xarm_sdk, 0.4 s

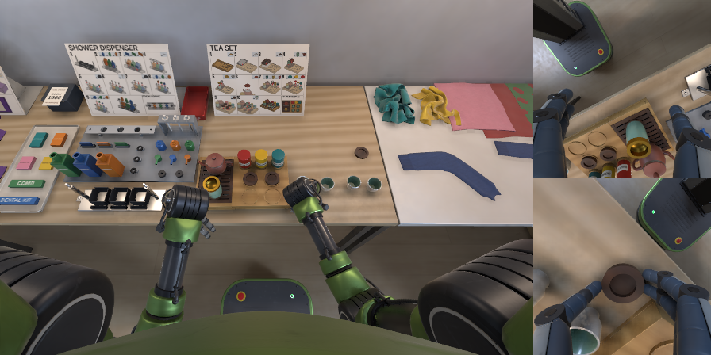R 445 -143 817, 0 0 -100, -74 68 0, 55, tips 0 -36 145, 12 36 146, -12 36 146. L 341 231 967, 0 0 -100, 57 82 0, 126, tips 0 75 145, 12 -74 146, -12 -74 146. Base. Head 0 62. Camera 96 0 1694, 47 0 -88, 0 -100 0
right.set_servo_cartesian([444.9, -143.3, 816.5, 179.9, -0.1, -132.5])
right.set_gripper_position(368)
right.move_thumb(0.0, -35.9, 145.0)
right.move_index(11.5, 35.9, 146.4)
right.move_middle(-11.5, 35.8, 146.3)
left.set_servo_cartesian([340.7, 231.5, 966.6, 179.8, -0.2, 145.4])
left.set_gripper_position(850)
left.move_thumb(0.0, 75.3, 145.3)
left.move_index(11.5, -74.2, 146.4)
left.move_middle(-11.5, -74.2, 146.4)
base.move(0.0, 0.0, 0.0)
head.move(-0.1, 62.0)

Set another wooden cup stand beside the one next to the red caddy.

right.set_servo_cartesian([445.3, -142.6, 824.6, 179.9, 0.0, -132.5])
right.set_gripper_position(238)
right.move_thumb(0.0, -21.3, 141.8)
right.move_index(11.5, 24.7, 144.6)
right.move_middle(-11.5, 25.0, 144.6)
left.set_servo_cartesian([330.7, 231.2, 957.5, 179.9, -0.2, 145.4])
left.move_thumb(0.0, 76.1, 145.1)
left.move_index(11.5, -74.2, 146.5)
left.move_middle(-11.5, -74.2, 146.5)
base.move(-0.2, -0.1, 0.0)
head.move(-0.1, 61.9)
